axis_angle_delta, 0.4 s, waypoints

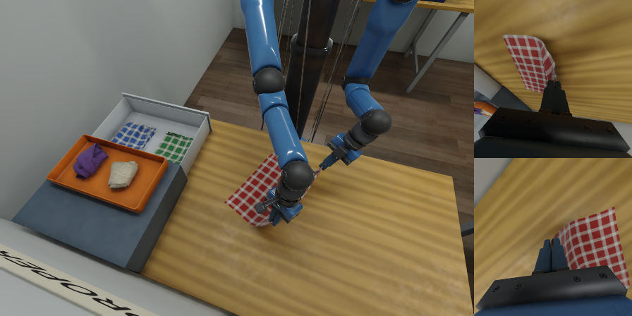R 661 64 157, 23 -10 -97, -50 -87 -3, 6. L 411 177 157, 27 -38 -88, 51 83 -20, 2. Base. Camera 909 60 885, -49 -22 -84, -35 94 -4

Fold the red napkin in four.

right position: 0.2 0.4 -0.5; rotation: 0.56 0.44 0.70 0.7; gripper: 0.5
left position: 0.2 0.3 -0.5; rotation: 0.81 -0.34 0.48 1.3; gripper: 0.3
base: 0.0 0.0 0.0
